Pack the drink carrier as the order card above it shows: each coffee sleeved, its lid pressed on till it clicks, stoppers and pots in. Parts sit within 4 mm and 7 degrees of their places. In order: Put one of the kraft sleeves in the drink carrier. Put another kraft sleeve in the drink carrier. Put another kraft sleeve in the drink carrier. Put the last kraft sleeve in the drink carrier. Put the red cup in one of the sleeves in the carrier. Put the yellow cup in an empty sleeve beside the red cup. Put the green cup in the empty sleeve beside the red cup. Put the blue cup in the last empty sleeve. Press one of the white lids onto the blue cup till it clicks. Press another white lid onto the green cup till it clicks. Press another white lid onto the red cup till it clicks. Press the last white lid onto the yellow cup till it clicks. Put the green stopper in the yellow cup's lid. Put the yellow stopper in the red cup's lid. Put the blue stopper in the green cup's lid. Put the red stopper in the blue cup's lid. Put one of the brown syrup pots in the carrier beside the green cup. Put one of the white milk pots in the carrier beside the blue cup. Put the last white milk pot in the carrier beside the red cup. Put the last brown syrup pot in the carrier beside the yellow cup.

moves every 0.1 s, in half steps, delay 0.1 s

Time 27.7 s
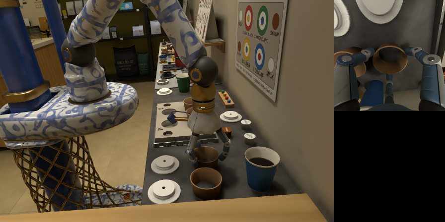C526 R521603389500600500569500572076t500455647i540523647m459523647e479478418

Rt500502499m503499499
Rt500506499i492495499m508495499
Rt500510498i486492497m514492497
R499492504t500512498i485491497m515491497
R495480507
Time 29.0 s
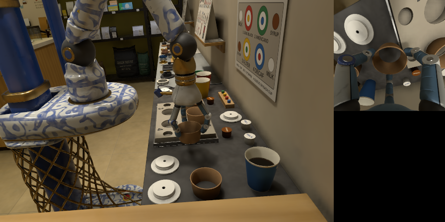C526 R510590411501600499576500565072t500457647i539522647m461522646e467462434

R460496588502512501500
R459500587501512503500
R461502580501512503500
R467506569502510501500
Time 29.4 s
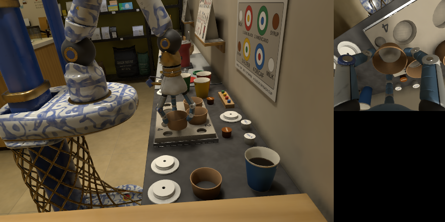C526 R501590431501600499582500557072t500457647i539522647m461522646e461457444

R475510553
R485512531502502501500
R493510514
hold
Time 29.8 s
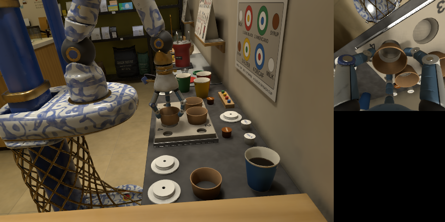C526 R495592442501600500585500553072t500457646i539522646m461522646e459456449

hold
hold
hold
hold
R500506500
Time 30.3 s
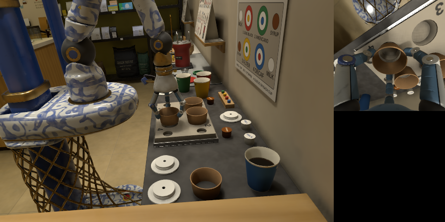C526 R494592443500600500585500552072t500457646i539522646m461522646e460456449

R498510499
R498510499
R497508501
R500506500
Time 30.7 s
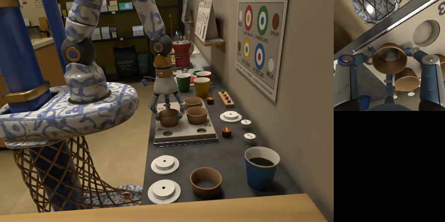C526 R494594443500600500585500552072t500457646i539522646m461522646e462457449

hold
R500500500
hold
Rt500508498i489495498m510493498
Rt500503500i496498500m503498500
R500498500t500499500i501500500m499500500
Rt500499500i501501500m499501500
